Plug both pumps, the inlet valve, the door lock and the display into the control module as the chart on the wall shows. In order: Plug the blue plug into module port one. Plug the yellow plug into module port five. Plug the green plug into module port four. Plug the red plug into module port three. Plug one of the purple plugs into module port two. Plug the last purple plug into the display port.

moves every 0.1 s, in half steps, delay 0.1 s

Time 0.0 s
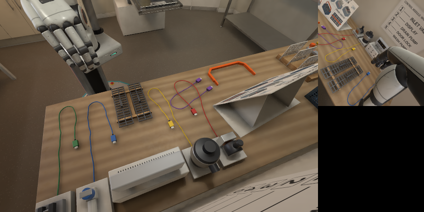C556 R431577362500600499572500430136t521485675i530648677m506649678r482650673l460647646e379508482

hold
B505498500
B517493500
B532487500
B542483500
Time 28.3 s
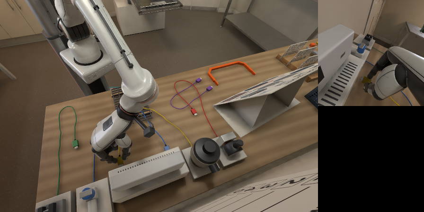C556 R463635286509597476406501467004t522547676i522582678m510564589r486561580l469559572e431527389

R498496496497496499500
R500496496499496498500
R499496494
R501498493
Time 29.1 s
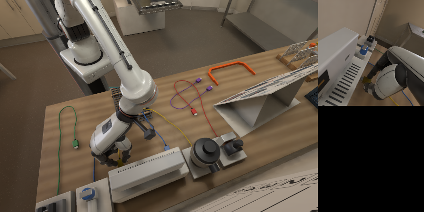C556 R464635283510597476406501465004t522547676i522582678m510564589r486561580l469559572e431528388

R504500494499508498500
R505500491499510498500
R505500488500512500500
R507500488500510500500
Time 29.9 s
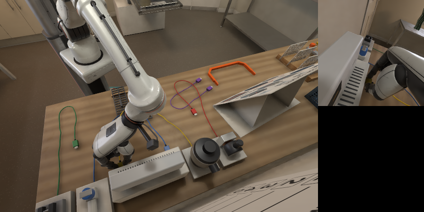C556 R465635280507597475403500476003t519549675i523583678m510564589r486561580l469559572e434534384

Rt505524492
hold
hold
R500500496t503512497i502486496
R498500501t501500500i500499500
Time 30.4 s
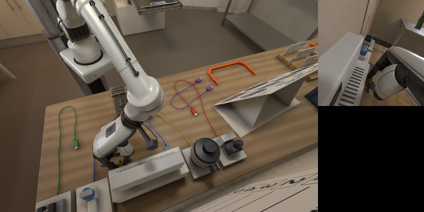C556 R465635280507597475403501476003t517549675i523583678m510564589r486561580l469559572e434534384

R499500503t501499500i500501500
R499496503t501499500i500501500
R498486505t501498500i500501500
R495474512i500502500
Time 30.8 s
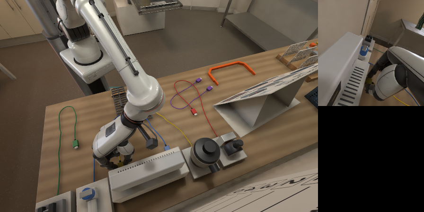C556 R465634280507596474403501475007t518546676i523586679m510564589r486561580l469559572e434533385

R485464523500498500500t501491500i499510499m500498506r500500504l501498504
R469462533500496500500t502490500i499511499m500499506r500499506l500498504
R443470539500494500500t502493501m499499511r500495507l501497508
R418482542501492502500t502497501i499503500m499500507r500498507
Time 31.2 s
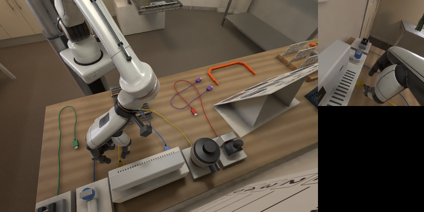C556 R459627286508596474404501472021t520537676i522596678m509562596r486558586l469556578e427524392

R405494542501490502500m499501505r499501505l500500504
R404500540501490502500m500500503r500501505l500500503
R403502538501490502500m500500503r500500503
R405502538501490502500m500500503l501500502
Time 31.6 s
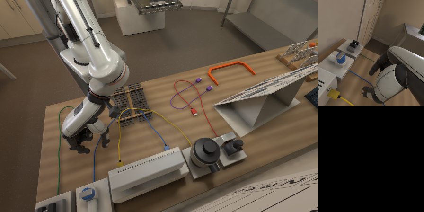C556 R441627294510596475406500465023t521536677i522598678m509562602r486558592l469556583e417516401

R403504538501490502500m500500503r500499501
R405508538501490502500r500499501l501500501
R418524533501490502500m500500502
R434538528501490502500
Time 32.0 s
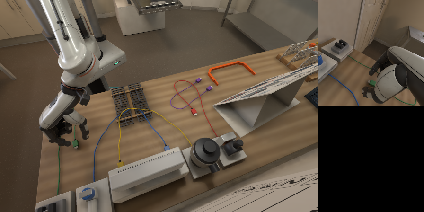C556 R420628302512596476410500457022t521536677i522598678m509562605r486557594l470556584e406509411

R454546520501492502500
R470542512501494502500
R485532505
R491520504
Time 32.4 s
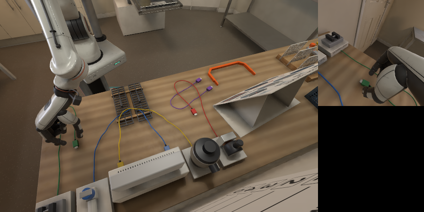C556 R411638305513597478413500451022t521536677i522598678m509562605r486557594l470556584e403508413

R496508502498500501500
hold
hold
R501504502
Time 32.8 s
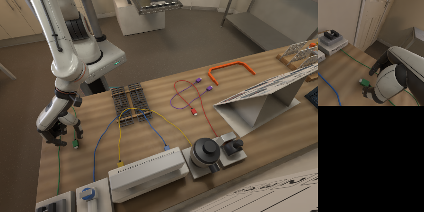C556 R411640305513597477413500451022t521536677i522598678m509562605r486557594l470556584e403509411

R501510502
R501516502
R501518502500502500500
R500516500
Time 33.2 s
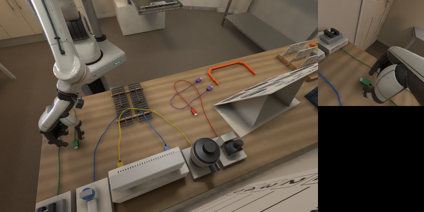C556 R411643305512597477413500451022t521536677i522598678m509562605r486557594l470556584e404509410

R500510500
R498506501
R499504503
hold
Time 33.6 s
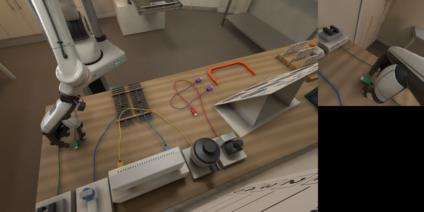C556 R411645305512597477412500452022t521536677i522598678m509562605r486557594l470556584e405510407

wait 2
Rt500505500i500495500
hold
Rt500505500i500495500
Rt500504500i500495500
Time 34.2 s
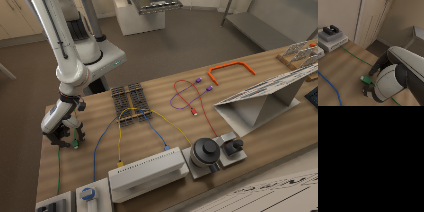C556 R411645305512597477412500452017t521539677i522594678m509562605r486557594l470556584e405510407

Rt500504500i500495500
Rt500504500i500495500
Rt500504500i500495500
Rt500504500i500495500
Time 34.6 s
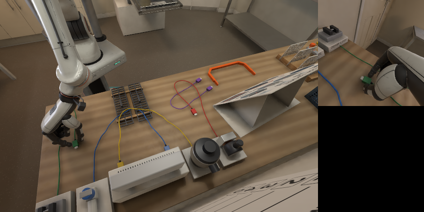C556 R411645305512597477412500452009t521544677i522589678m509562605r486557594l470556584e405510407

Rt500504500i501494500
Rt500503499i501495499
Rt501513496i502487495m500500497r500500497l500500497
Rt502522493i503479492m500499495r500500496l501500496
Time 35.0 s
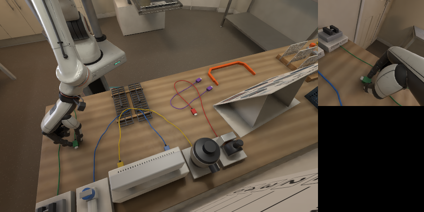C556 R411645305512597477412500452005t521547677i522585679m509562605r486557594l470556584e405510407

R500494500t503525491i504477491r500500496
R500482500t503526491m500500495r500500496l501501496
R504460500m500500495r500500496
R513438498m500500496r500501496l501501497
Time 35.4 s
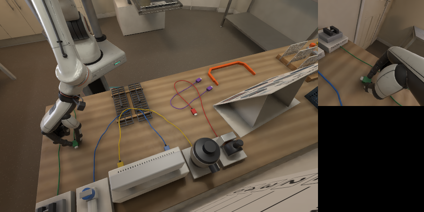C556 R411643305512597477412500452002t521548676i523583678m509562599r486557588l470556579e404509410

R524420495500502500500i503477491m500500496r500501496l500501497
R534414492502504499500m500500496r500501496l500501497
R543414492502506499500m500500496r499501496l500501497
R547414492500506500500m500500496l500501497
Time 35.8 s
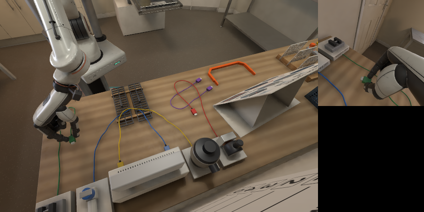C556 R416628304512597477411500453002t521548676i522583678m509562594r486558584l470558575e402507416

R558424492500504500500m500501497r499502498
R573442491502504499500
R587466491502506499500m500502498r500502499l500501499
R594486492502506499500
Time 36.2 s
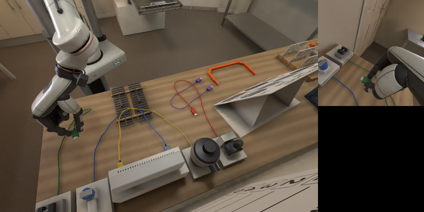C556 R428612303511597476410500457003t521548676i522583678m509563590r486559580l469559573e404507418

R598496492500504500500
R599500494500504500500
R598510495500504500500
R591524491501506497500
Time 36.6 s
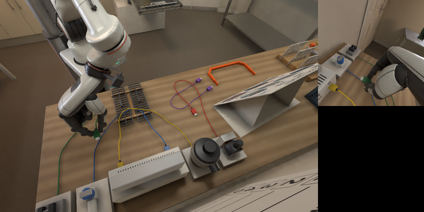C556 R449610301509597476408499462004t521548676i522583678m509564589r486560580l469560572e414511410

R580546490501506497500
R563568487499504498500
R543578483499504498500
R533574477
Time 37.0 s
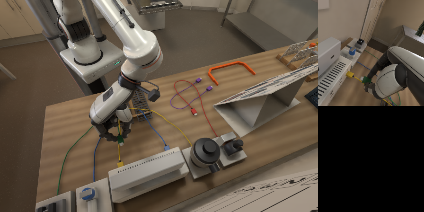C556 R467619299507597476406499466004t521548676i522583678m509564589r486560580l469560572e427519401

R524558471
R516542465
R508524467499500498500
R504510476
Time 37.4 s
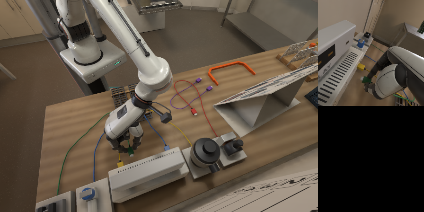C556 R473633293507597476406499467004t521548676i522583678m509564589r486560580l469560572e435528392

R503502488t505525492r500501499
R500498496
hold
hold
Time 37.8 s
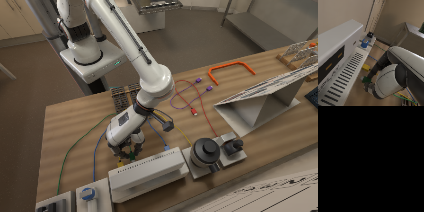C556 R474635289508597476405499467004t522548676i522583678m509564589r486561579l469560572e436530390

hold
R498498501500500496500t504527490i505475490
R499498498499498494500
R498498496
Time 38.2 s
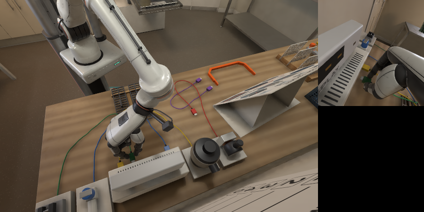C556 R474635289509597476405501467004t522548676i523583678m509564589r486561579l469560572e435530390

R500498496501500497500
R501498493
R501498493
R501498493
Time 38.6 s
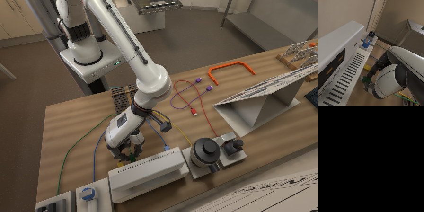C556 R475634288511596476406503467003t522549676i525583678m509564589r486561579l469560572e435530390

R501498493497502499500
R501498493497506499500
R503498492500508500500
R506500490500510500500t508526491i502474490
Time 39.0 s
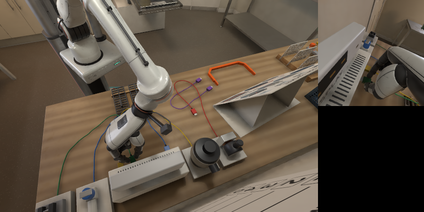C556 R475634286511596475405503469003t520549676i525584678m509564589r486561579l469560572e436531389

R509502487500512500500
R511502486499510498500
R510502484497508499500t507525491
R508500480497502499500
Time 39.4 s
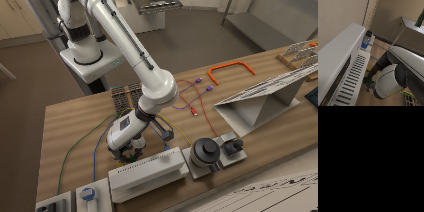C556 R476635286509597476403503477002t516551675i522585678m509564589r486561579l469560572e438535386

R506502484500498500500i505472489
R497500495500498500500t505516494
Rt502491504i498507503m499498517r500496514l501496513
Rt502495504i498505503
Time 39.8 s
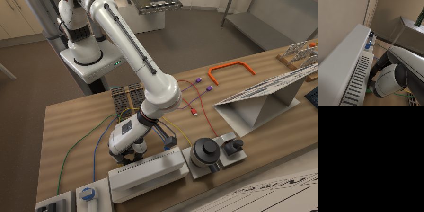C556 R477635283508597475403503477000t520559673i525574675m509564589r486561579l469560572e439537384

Rt501498503i498503503r500498511
Rt501498501i499503501m500500503
R498498505t501490500i498509500
R499500512497498499500t502481500i498517501
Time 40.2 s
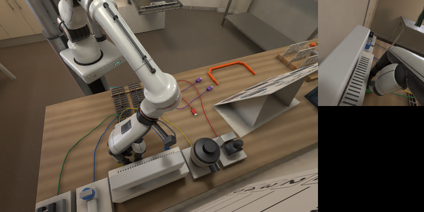C556 R477635282509596475403503477000t520555677i523579679m508562606r486557594l469556585e439537384

R502500523493494499500t501476499i499516499
R501502535488490499500t500488499
R501508538486488498500t499498500
R499514534483488497500t499504500i499502500
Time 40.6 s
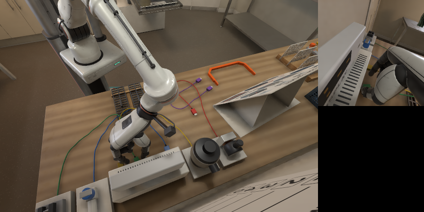C556 R477636288511594469404502471025t522532676i522596678m509562606r486557594l470556585e437530391

R497518521485488496500
R497518512488490497500t500501500
R497514504493494499500
R498508501496496500500
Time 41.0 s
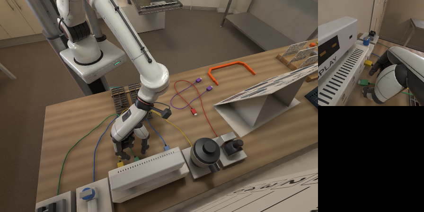C556 R478639291516591461407501464022t521536676i521597678m509562606r486557594l470556585e436527394

R496504502
hold
R498498501
hold
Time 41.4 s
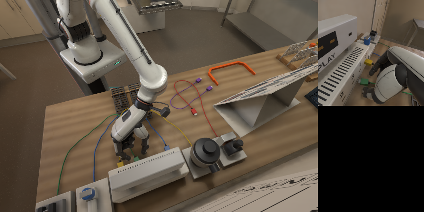C556 R478640291516590459407500462023t521535676i521597678m509562606r486557594l470556585e436527394

hold
R501502497
R502508495
R503512492499498498500
R502514495
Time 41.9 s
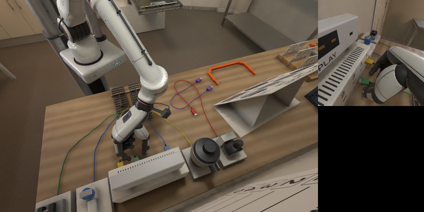C556 R478641290516590460407500462023t521535676i521597678m509562606r486557594l470556585e436528394

R501514497500500500500
R500514500
R498510501
R498506501
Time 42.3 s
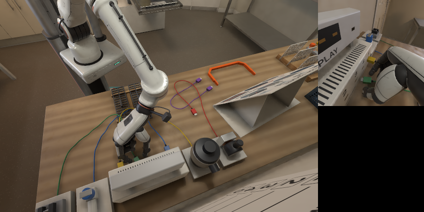C556 R479645289517590460407500462023t521535676i521597678m509562606r486557594l470556585e438530392

hold
hold
R498496501
R497494499t500500501
R492496497
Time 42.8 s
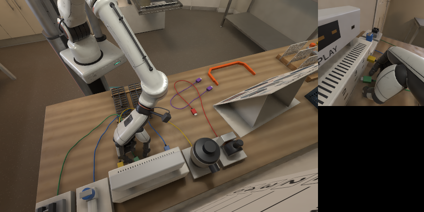C556 R479645289517590460408500462022t521536676i521597678m509562606r486557594l470556585e438530392

R487500495
R489500496
hold
hold
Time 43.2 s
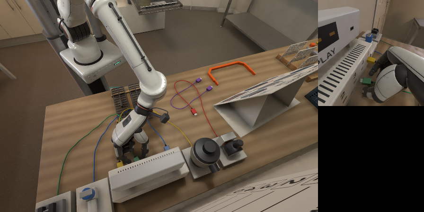C556 R477645288517590459407500462022t521536677i521596678m509562606r486557594l470556585e437530392

Ri500502501
Rt500500499
Rt501509500i504494500m499497496r499499495l500500496
Rt501511500i504490499m499499494
Rt501507500m499499494r500499495l501499496
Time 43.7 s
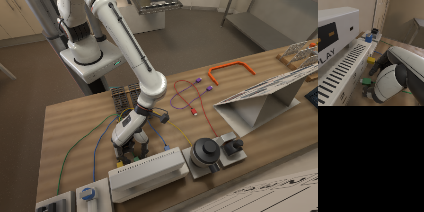C556 R477645288516590459407500462018t522538677i522595678m509561605r486557593l469556584e437530392

Rt500503499i501496499m500499494r500498496l501498497
Rt500499500m500499494r500498496l501498497
Rt500498500m500499495r500498496
Rm500498495r500499497
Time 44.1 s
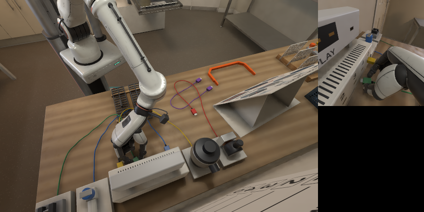C556 R477645288517590459407500462006t522545676i525586677m508559596r486554586l470554578e437530392

hold
Rl501500500
hold
hold
hold
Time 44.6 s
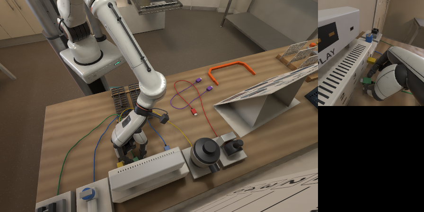C556 R477645288517590459408500462007t522543677i525586677m508557591r486553584l470553577e437530392

R501500502
hold
R498502501
R498504501t499499500
R498498501t499498501
hold
Rt498497501
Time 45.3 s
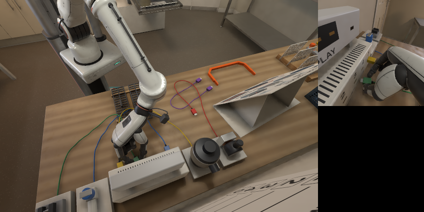C556 R477645288517590459408500462007t522543677i525586677m508557591r486553584l470553577e437530392

Rt499498500
hold
Rt499499499
Rt499503500i496505501m501502509r500503507l500502507
Rt499506500i496502501m501505515r500504510
hold
